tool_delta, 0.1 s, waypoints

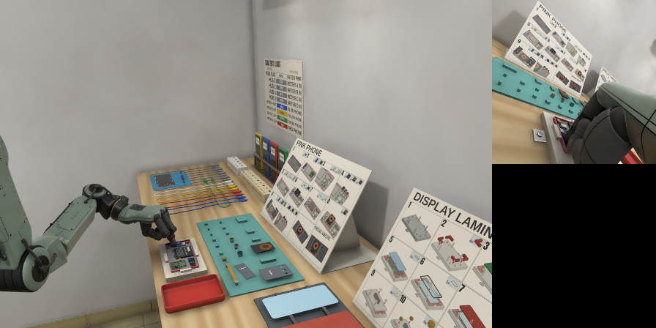R -259 571 1096, 47 88 -9, 85 -48 -20, 0, tips 28 52 97, 23 60 150, 7 52 90, -13 48 80. Camera 603, -2 29 96, 100 5 0

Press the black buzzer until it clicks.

R499505496502499499500t499500500i501497499m500500500r500500500
